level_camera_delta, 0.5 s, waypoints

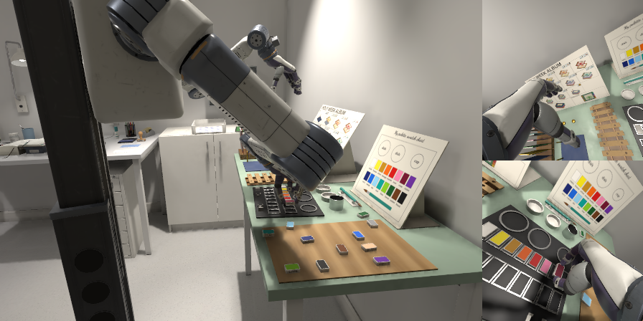R 140 361 801, -1 100 -1, 100 1 1, 14, tips 15 27 124, 15 67 125, 6 45 63, -10 42 56, -22 41 51. L 169 50 1107, 0 100 0, -94 0 -34, 96, tips 15 12 123, 21 -106 124, 4 -106 125, -13 -107 122, -28 -104 102. Base. Camera 398, -1 28 96, 100 3 0

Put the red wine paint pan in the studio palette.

R499505501501501499486t501509498i501491498m500500500r500500500l501499500 L500500499 B500500500
